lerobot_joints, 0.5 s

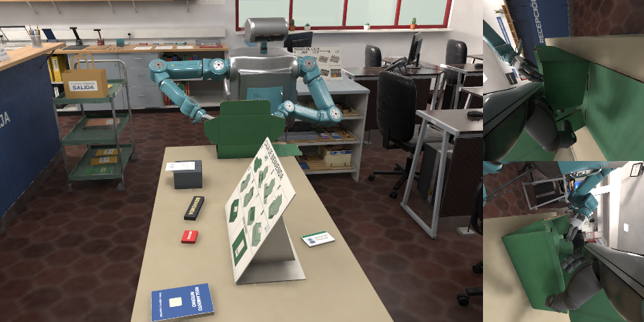R joints 52 95 -75 129 -34 15 51, 402 -276 74, 61 16 -78, -2 98 18, 60, tips 15 9 125, 21 84 125, 4 84 125. L joints 40 25 -71 128 1 -58 -28, 424 -42 53, 81 -8 -58, 10 99 0, 10, tips 17 -29 106, 18 -65 108, 7 -44 74. Torso joints 231. Base. Camera 2173 -489 715, -91 16 -39, 18 98 0
{"right_j1.pos": 52.3, "right_j2.pos": 95.4, "right_j3.pos": -74.6, "right_j4.pos": 129.5, "right_j5.pos": -33.7, "right_j6.pos": 15.0, "right_j7.pos": 51.4, "right_grip.pos": 63, "right_thumb_x.pos": 15.2, "right_thumb_y.pos": 9.2, "right_thumb_z.pos": 124.6, "right_index_x.pos": 21.0, "right_index_y.pos": 84.3, "right_index_z.pos": 125.3, "right_middle_x.pos": 4.0, "right_middle_y.pos": 84.4, "right_middle_z.pos": 125.2, "left_j1.pos": 40.5, "left_j2.pos": 24.9, "left_j3.pos": -70.9, "left_j4.pos": 128.0, "left_j5.pos": 1.4, "left_j6.pos": -58.2, "left_j7.pos": -27.7, "left_grip.pos": 11, "left_thumb_x.pos": 17.3, "left_thumb_y.pos": -29.1, "left_thumb_z.pos": 106.3, "left_index_x.pos": 17.8, "left_index_y.pos": -64.7, "left_index_z.pos": 107.7, "left_middle_x.pos": 6.5, "left_middle_y.pos": -44.0, "left_middle_z.pos": 74.0, "t1.pos": 230.8, "forward.pos": 0.0, "left.pos": 0.0, "turn_left.pos": 0.0}

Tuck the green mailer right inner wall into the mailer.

{"right_j1.pos": 52.2, "right_j2.pos": 95.4, "right_j3.pos": -74.6, "right_j4.pos": 129.4, "right_j5.pos": -34.0, "right_j6.pos": 14.9, "right_j7.pos": 51.6, "right_grip.pos": 62, "right_thumb_x.pos": 15.5, "right_thumb_y.pos": 9.7, "right_thumb_z.pos": 124.6, "right_index_x.pos": 21.5, "right_index_y.pos": 83.6, "right_index_z.pos": 125.4, "right_middle_x.pos": 3.9, "right_middle_y.pos": 84.2, "right_middle_z.pos": 125.2, "left_j1.pos": 40.1, "left_j2.pos": 24.4, "left_j3.pos": -70.8, "left_j4.pos": 124.7, "left_j5.pos": 0.7, "left_j6.pos": -55.6, "left_j7.pos": -27.6, "left_grip.pos": 10, "left_thumb_x.pos": 18.0, "left_thumb_y.pos": -28.8, "left_thumb_z.pos": 106.0, "left_index_x.pos": 17.9, "left_index_y.pos": -64.1, "left_index_z.pos": 107.6, "left_middle_x.pos": 6.5, "left_middle_y.pos": -44.1, "left_middle_z.pos": 74.2, "t1.pos": 230.8, "forward.pos": 0.0, "left.pos": 0.0, "turn_left.pos": 0.0}
